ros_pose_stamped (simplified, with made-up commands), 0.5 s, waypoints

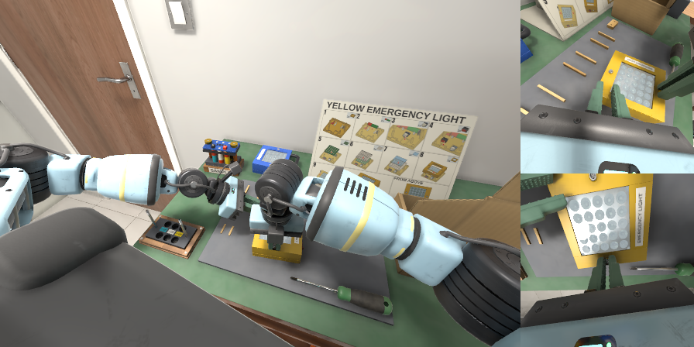R 383 128 952, 0 -1 -100, 37 -93 0, 8. L 467 207 953, 42 -72 -55, -87 -50 -1, 16. Base. Camera 130 38 1416, 67 35 -66, 46 -89 0
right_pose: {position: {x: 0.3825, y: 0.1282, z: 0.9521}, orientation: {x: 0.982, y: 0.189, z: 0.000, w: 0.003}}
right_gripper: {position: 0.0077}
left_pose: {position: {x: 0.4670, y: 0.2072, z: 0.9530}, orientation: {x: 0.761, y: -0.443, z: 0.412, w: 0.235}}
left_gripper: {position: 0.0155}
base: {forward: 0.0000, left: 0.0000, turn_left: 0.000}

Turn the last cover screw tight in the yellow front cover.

right_pose: {position: {x: 0.3831, y: 0.1293, z: 0.9515}, orientation: {x: 0.989, y: 0.149, z: -0.001, w: 0.002}}
right_gripper: {position: 0.0000}
left_pose: {position: {x: 0.4663, y: 0.2082, z: 0.9472}, orientation: {x: 0.764, y: -0.444, z: 0.406, w: 0.234}}
